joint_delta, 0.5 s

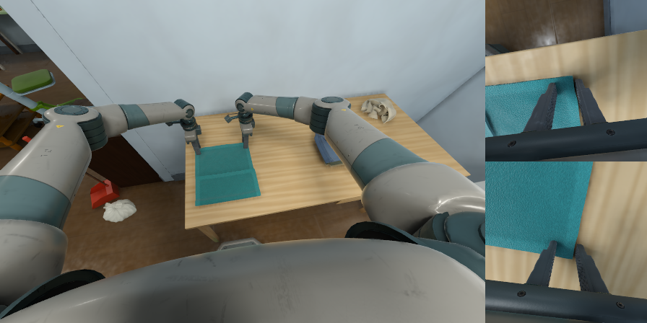R joints 70 17 -93 63 -102 75 -43, 688 -111 814, -5 0 -100, 100 2 -5, 34. L joints 77 20 -108 66 90 -66 -41, 683 149 814, -5 -1 -100, 100 2 -5, 34. Torso joints 813. Base. Head -9 57. Camera 125 -10 1524, 53 -8 -84, -15 -99 0

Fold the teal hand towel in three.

R498497499497508511498485 L498500501501508489498485 B500500500
